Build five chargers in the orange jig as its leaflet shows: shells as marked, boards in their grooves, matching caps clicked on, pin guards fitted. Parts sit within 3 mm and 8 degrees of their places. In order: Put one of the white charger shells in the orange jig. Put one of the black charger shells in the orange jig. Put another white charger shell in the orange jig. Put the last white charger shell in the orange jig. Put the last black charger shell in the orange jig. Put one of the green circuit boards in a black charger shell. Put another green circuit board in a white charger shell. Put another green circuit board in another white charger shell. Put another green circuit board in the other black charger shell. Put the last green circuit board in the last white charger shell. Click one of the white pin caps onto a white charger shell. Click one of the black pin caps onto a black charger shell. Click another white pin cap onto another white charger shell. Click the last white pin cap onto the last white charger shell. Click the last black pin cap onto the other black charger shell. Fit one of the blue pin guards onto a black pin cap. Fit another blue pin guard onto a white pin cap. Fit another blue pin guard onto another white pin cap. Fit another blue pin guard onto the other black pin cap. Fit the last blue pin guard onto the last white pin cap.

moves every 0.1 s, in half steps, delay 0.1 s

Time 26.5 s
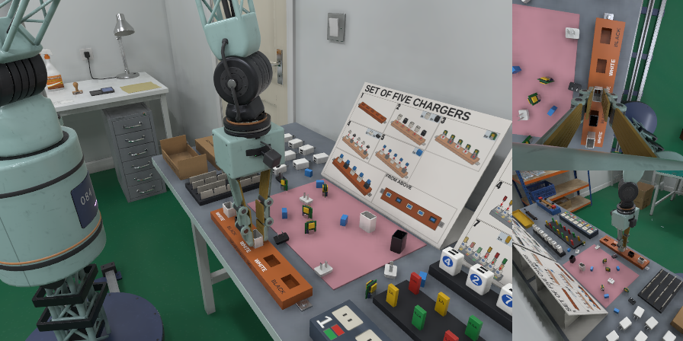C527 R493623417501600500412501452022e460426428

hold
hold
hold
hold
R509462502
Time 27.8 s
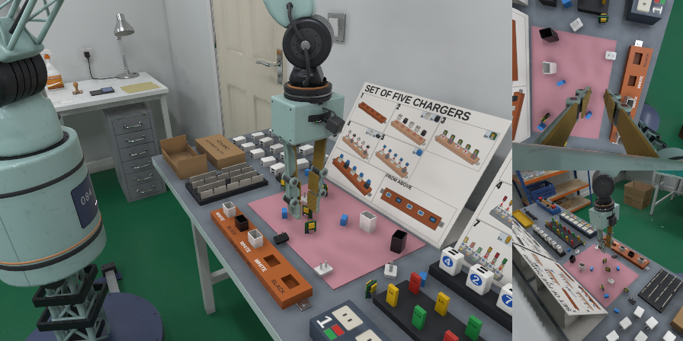C527 R523611424498600500413498451037e462425438

R612516526501498496500
R612518526501496496500
R607518523
R591526519
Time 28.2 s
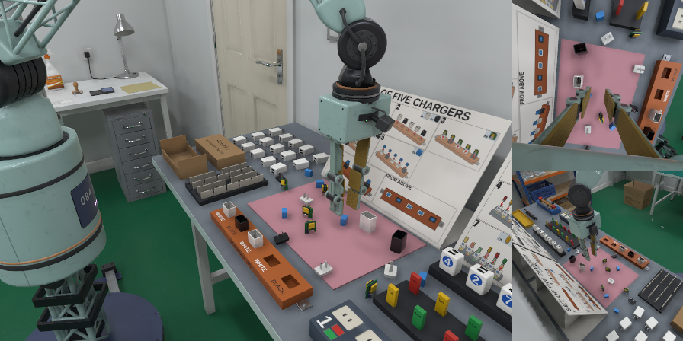C527 R547614429497600500414498449037e474437442

R569530515
R538522510
R514508504500498494500
hold
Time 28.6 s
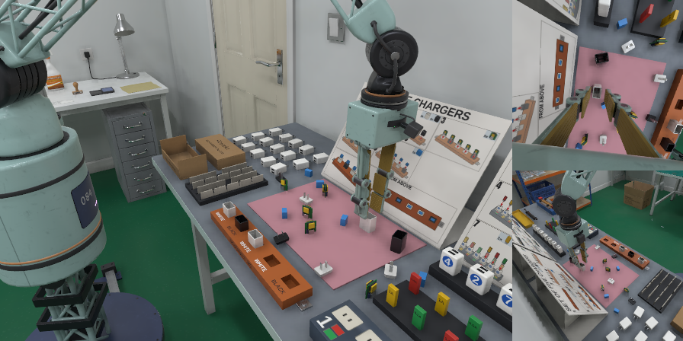C527 R559618432498600500414498449037e482447445

hold
hold
hold
R500516500
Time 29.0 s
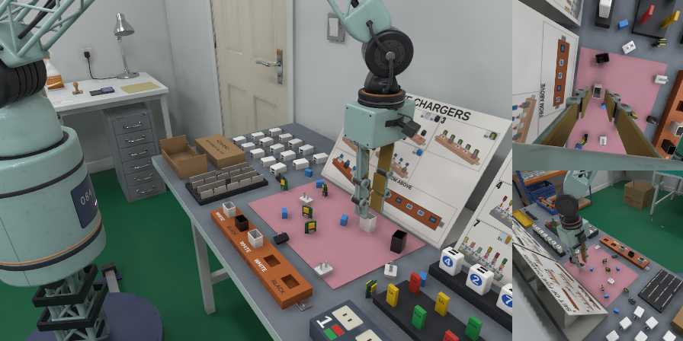C527 R559618432500600500414500448037e482446445

R501530502
R501532502
R500522500
R500510500
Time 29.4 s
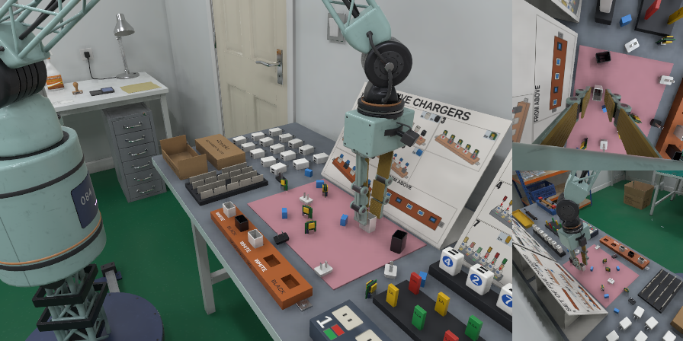C527 R559623432500600500414500449037e484449444

R500504500
hold
R500500500500500500463
hold
